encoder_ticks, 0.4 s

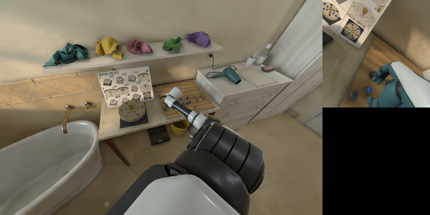R joints 1 44 84 21 -56 40, 433 -567 901, 0 0 -100, 80 -60 0, 35, tips 15 22 124, 23 72 125, 6 72 125, -10 40 66, -21 39 60. Torso joints 458. Base. Head -47 48. Camera 44 -64 1558, 46 -49 -74, -73 -68 0
2061,2551,3001,2292,1407,2503,35,15,22,124,23,72,125,6,72,125,-10,40,66,-21,39,60,458,0,0,2048,1513,2594

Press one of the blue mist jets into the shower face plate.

2066,2549,2994,2292,1408,2498,35,15,22,124,23,72,125,7,72,125,-10,40,66,-21,39,59,458,0,0,2048,1514,2594
